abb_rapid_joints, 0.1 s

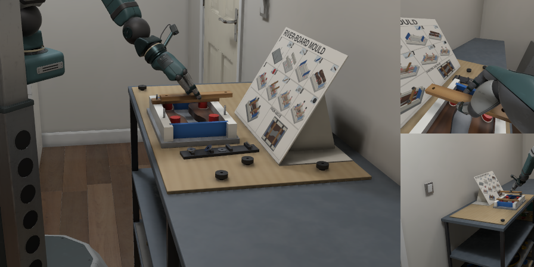R joints 93 34 106 -11 53, 62 -653 994, 46 -42 -78, -68 -73 -1, 11, tips 15 28 124, 15 65 126, 7 44 66. Torso joints 655. Base. Camera -1198 -1437 1405, 80 49 -34, 52 -85 2
MoveAbsJ [93.0,34.0,106.3,-11.1,53.5], vmax, fine, tool0;
g_MoveTo 11.0;
Set_thumb [14.9,28.4,124.1];
Set_index [14.9,64.6,126.0];
Set_middle [6.7,44.1,65.5];
Set_torso [654.6];
Set_base [0.0,0.0,0.0];

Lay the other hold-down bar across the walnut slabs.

MoveAbsJ [94.8,36.2,104.3,-11.2,53.0], vmax, fine, tool0;
g_MoveTo 0.0;
Set_thumb [15.3,37.5,121.7];
Set_index [16.9,53.8,123.0];
Set_middle [6.7,45.1,63.5];
Set_base [-0.1,0.0,0.0];
